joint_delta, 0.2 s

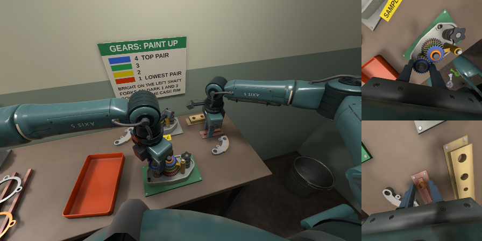R joints 81 48 -96 91 -96 77 -37, 491 -254 24, 0 0 -100, 99 -15 0, 35. L joints 85 14 -92 107 -96 88 35, 361 -16 90, 1 0 -100, -84 -54 -1, 41. Torso joints 351. Base. Camera 109 -22 496, 70 -20 -69, -27 -96 0

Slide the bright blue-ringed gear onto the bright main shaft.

R500500500500500500500465 L500500500500500500500519 B500500500
